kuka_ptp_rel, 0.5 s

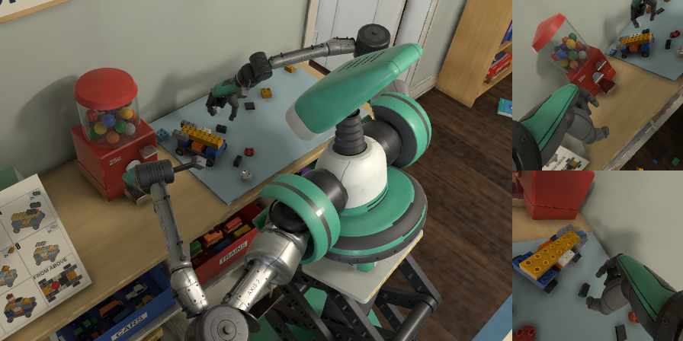R joints 122 47 -106 110 74 -54 47, 570 -88 77, 0 2 -100, 91 41 0, 28, tips 15 17 124, 16 76 125, 6 44 73, -10 40 64, -22 40 57. L joints 111 108 -70 133 104 -73 5, 394 334 177, 0 -1 -100, -92 38 0, 29, tips 15 -16 124, 15 -77 126, 6 -44 74, -10 -40 66, -21 -40 59. Torso joints 144. Base. Camera -280 829 1140, 42 -55 -72, -75 -66 6

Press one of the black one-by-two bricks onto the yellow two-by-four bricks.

R: PTP_REL {A1 -1.16, A2 -0.03, A3 -0.50, A4 -0.04, A5 -1.56, A6 0.63, A7 0.16}
R: GRIP(29.1)
R: SET_middle({middle_x 0.2, middle_y -0.3, middle_z 1.0})
R: SET_little({little_x -0.5, little_y 0.0, little_z 1.2})
L: PTP_REL {A1 0.00, A2 -0.02, A3 0.01, A4 0.03, A5 -0.02, A6 -0.01, A7 0.05}
L: GRIP(29.0)
